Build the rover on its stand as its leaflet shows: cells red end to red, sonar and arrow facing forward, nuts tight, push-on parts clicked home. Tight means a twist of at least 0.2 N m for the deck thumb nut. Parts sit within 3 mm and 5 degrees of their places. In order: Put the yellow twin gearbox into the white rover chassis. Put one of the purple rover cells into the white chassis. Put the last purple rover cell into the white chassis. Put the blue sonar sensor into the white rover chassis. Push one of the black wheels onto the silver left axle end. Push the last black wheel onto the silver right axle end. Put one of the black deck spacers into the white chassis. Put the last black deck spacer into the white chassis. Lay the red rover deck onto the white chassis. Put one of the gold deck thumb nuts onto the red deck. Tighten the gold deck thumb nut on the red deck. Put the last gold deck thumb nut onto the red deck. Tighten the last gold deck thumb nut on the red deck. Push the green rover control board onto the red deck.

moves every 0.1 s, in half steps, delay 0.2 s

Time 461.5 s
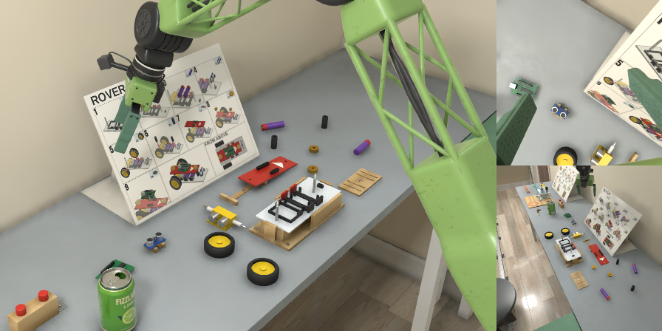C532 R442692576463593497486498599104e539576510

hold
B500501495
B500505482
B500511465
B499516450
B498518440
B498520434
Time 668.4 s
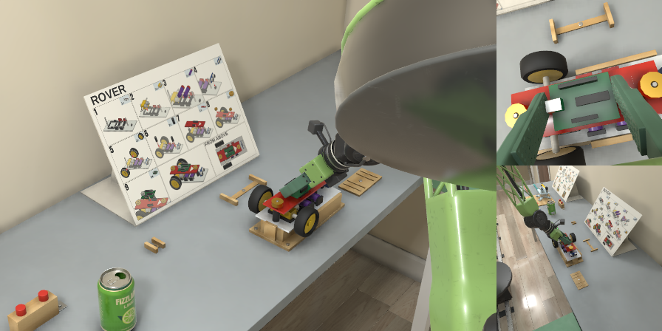C532 R533726587450576541563500578066e572578503

R500502500500500500513
hold
hold
hold
R500496500
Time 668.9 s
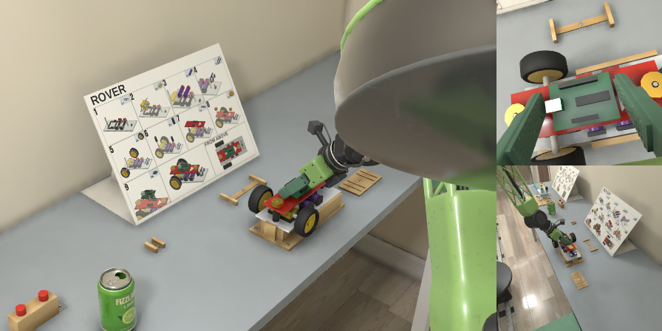C532 R533726587450576541563500578080e572578503

R500482500
R501464498
R504444482
R509430460
R517426428
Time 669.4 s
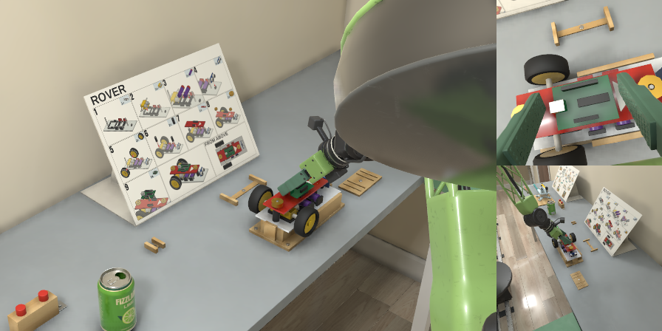C532 R533722586450576541562500578080e572576500

R523434409
R524444401
R524450402
R521460417
R516470432
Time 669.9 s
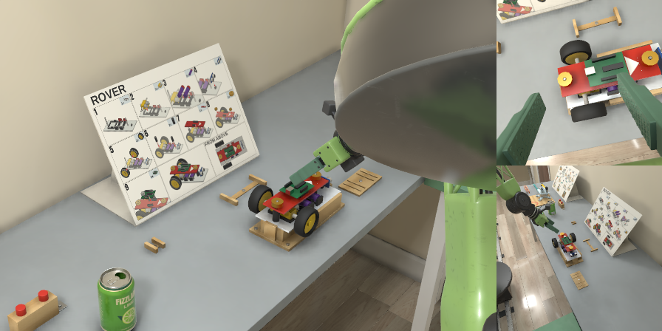C532 R538704567450576541563499578080e577560477

R510482453
R508486470
R504494487
hold
hold
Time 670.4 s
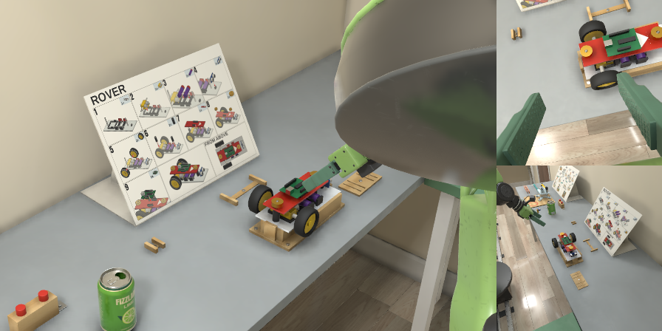C532 R542697551450576541563499578080e579552461

hold
hold
hold
hold
hold
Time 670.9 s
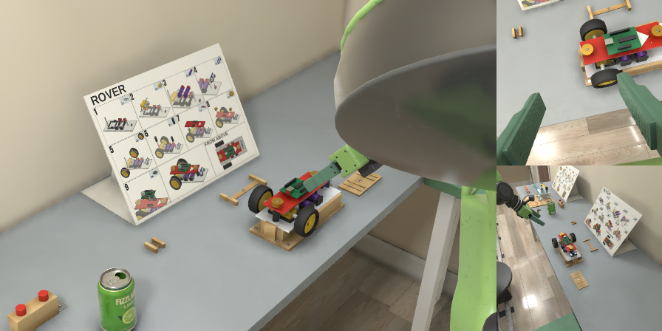C532 R542696550450576541563500578080e580552461

hold
hold
hold
hold
hold
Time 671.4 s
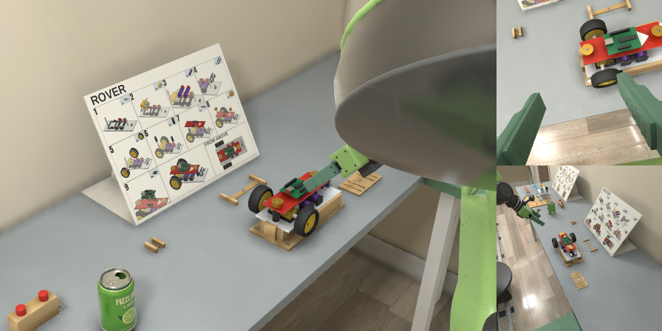C532 R542696550450576540562500578080e580552461

done
